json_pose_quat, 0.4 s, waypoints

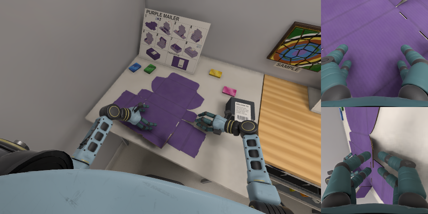R 471 -110 859, 29 81 -52, -18 -48 -86, 12, tips 19 -14 131, 19 14 131, -19 14 131, -19 -14 131. L 431 156 848, 41 -58 -70, -82 -58 0, 100, tips 19 58 131, 19 -58 131, -19 -58 131, -19 58 131. Base. Head 13 59. Camera 115 13 1514, 50 12 -85, 23 -97 0
{"right": {"position": [0.471, -0.110, 0.859], "rotation": [0.485, -0.857, 0.151, -0.084], "gripper": 0.012, "thumb": [0.019, -0.014, 0.131], "index": [0.019, 0.014, 0.131], "middle": [-0.019, 0.014, 0.131], "ring": [-0.019, -0.014, 0.131]}, "left": {"position": [0.431, 0.156, 0.848], "rotation": [0.179, 0.819, -0.424, 0.343], "gripper": 0.100, "thumb": [0.019, 0.058, 0.131], "index": [0.019, -0.058, 0.131], "middle": [-0.019, -0.058, 0.131], "ring": [-0.019, 0.058, 0.131]}, "base": [0.000, 0.000, 0.000], "head": [0.235, 1.027]}

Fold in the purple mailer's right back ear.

{"right": {"position": [0.493, -0.066, 0.848], "rotation": [0.455, -0.878, 0.116, -0.092], "middle": [-0.019, 0.013, 0.131]}, "left": {"position": [0.428, 0.156, 0.835], "rotation": [0.174, 0.822, -0.422, 0.341], "index": [0.019, -0.058, 0.132], "middle": [-0.019, -0.057, 0.132], "ring": [-0.019, 0.057, 0.132]}}
